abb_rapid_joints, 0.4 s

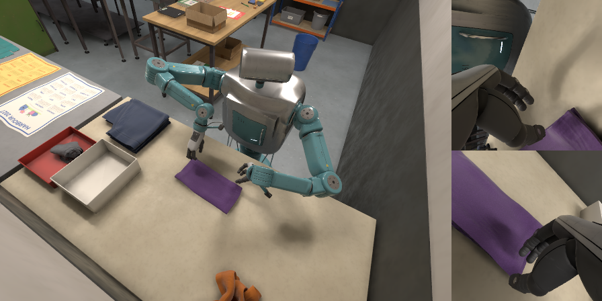R joints 129 37 -111 136 67 -77 103, 450 -118 859, -10 0 -99, 99 0 -10, 30, tips 15 24 124, 21 69 125, 4 69 125. L joints 81 45 -60 111 114 -89 -116, 437 114 852, 23 -49 -84, 97 21 14, 36, tips 15 -21 124, 21 -72 125, 4 -72 125. Torso joints 155. Base. Camera 923 282 1684, -55 -29 -79, -54 84 7
T_ROB_R: MoveAbsJ [129.1,37.2,-110.7,136.3,66.6,-77.5,102.6], vmax, fine, tool0;
T_ROB_R: g_MoveTo 30.0;
T_ROB_R: Set_thumb [15.0,24.1,124.3];
T_ROB_R: Set_index [21.3,69.3,125.3];
T_ROB_R: Set_middle [3.8,68.9,125.5];
T_ROB_L: MoveAbsJ [80.8,44.8,-59.9,110.8,114.5,-89.2,-115.8], vmax, fine, tool0;
T_ROB_L: g_MoveTo 36.0;
T_ROB_L: Set_thumb [14.7,-21.4,124.2];
T_ROB_L: Set_index [21.4,-72.4,125.5];
T_ROB_L: Set_middle [4.1,-72.4,125.3];
Set_torso [155.4];
Set_base [0.0,0.0,0.0];

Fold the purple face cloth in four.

T_ROB_R: MoveAbsJ [129.8,39.6,-110.9,137.3,65.9,-76.2,99.5], vmax, fine, tool0;
T_ROB_R: g_MoveTo 31.9;
T_ROB_R: Set_thumb [15.1,23.9,124.4];
T_ROB_R: Set_index [21.3,70.3,125.3];
T_ROB_R: Set_middle [3.8,69.9,125.5];
T_ROB_L: MoveAbsJ [83.2,45.2,-61.4,110.1,115.4,-88.1,-110.6], vmax, fine, tool0;
T_ROB_L: Set_thumb [14.9,-21.2,124.3];
T_ROB_L: Set_index [21.4,-72.8,125.3];
T_ROB_L: Set_middle [4.2,-72.0,125.2];
Set_base [0.0,0.1,0.0];
